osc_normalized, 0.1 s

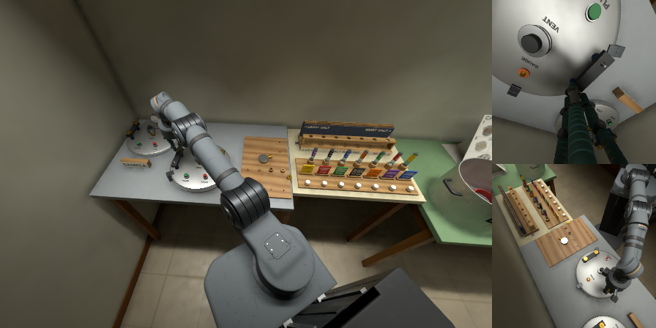R 779 118 109, 17 2 -98, -74 67 -12, 25. Base. Head -28 51. Camera 8 133 834, 55 -30 -78, -47 -88 0

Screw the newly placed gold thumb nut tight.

[0.000, 0.000, 0.000, 0.020, 0.016, -0.131, 0.77, 0.000, 0.000, 0.000, 0.000, 0.000]
